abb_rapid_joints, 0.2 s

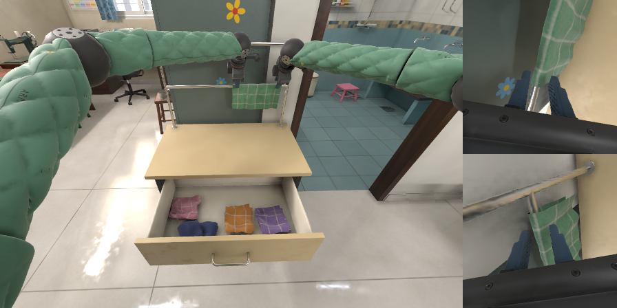R joints 102 37 -100 81 -111 59 -39, 1059 -221 1053, 66 2 -75, -75 -2 -66, 29. L joints 104 14 -104 68 77 -66 -30, 1060 -27 1053, 56 2 -83, -83 -3 -56, 28. Torso joints 592. Base. Head 0 39. Camera 152 -2 1362, 77 0 -64, 0 -100 0
T_ROB_R: MoveAbsJ [101.5,36.8,-99.9,80.6,-111.5,58.6,-39.2], vmax, fine, tool0;
T_ROB_R: g_MoveTo 29.2;
T_ROB_L: MoveAbsJ [104.2,14.0,-104.2,67.5,77.4,-66.2,-29.6], vmax, fine, tool0;
T_ROB_L: g_MoveTo 28.1;
Set_torso [592.3];
Set_base [0.0,0.0,0.0];
Set_head [0.1,39.0];

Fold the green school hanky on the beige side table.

T_ROB_R: MoveAbsJ [101.2,36.2,-100.6,79.5,-111.2,57.4,-39.7], vmax, fine, tool0;
T_ROB_L: MoveAbsJ [103.6,13.7,-104.4,66.7,77.1,-65.6,-29.9], vmax, fine, tool0;
Set_base [-0.1,0.1,0.0];
